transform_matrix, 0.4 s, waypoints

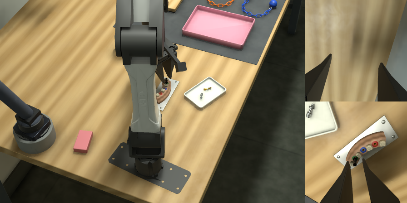R 303 -214 51, 0 0 -100, -92 38 0, 21. L 393 295 111, 2 -2 -100, 1 100 -2, 75. Camera -511 -702 1029, 55 36 -75, 50 -86 -5
right matrix: -0.381 -0.924 0.004 0.303 -0.924 0.381 0.002 -0.214 -0.003 -0.003 -1.000 0.051; gripper: 0.021
left matrix: -1.000 0.013 0.020 0.393 0.012 1.000 -0.020 0.295 -0.021 -0.020 -1.000 0.111; gripper: 0.075

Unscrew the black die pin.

right matrix: -0.938 -0.346 0.002 0.301 -0.346 0.938 0.000 -0.212 -0.002 0.000 -1.000 0.051
left matrix: -1.000 0.013 0.020 0.393 0.013 1.000 -0.020 0.295 -0.020 -0.020 -1.000 0.111
